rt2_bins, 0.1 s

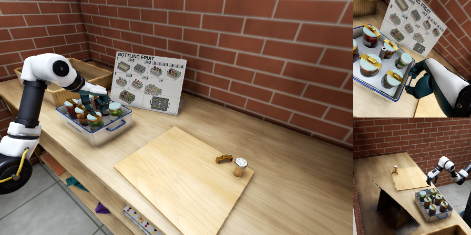R 614 -300 159, 0 0 -100, 95 -31 0, 26, tips 15 26 124, 24 68 125, 6 67 125, -10 40 66, -22 39 59. Base. Camera 143 -736 525, 80 20 -56, 27 -96 4

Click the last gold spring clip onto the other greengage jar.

0 121 110 127 128 128 134 184 128 128 128 128 128 128 128 128 128 128 128 128 128 128 128 128 128 128
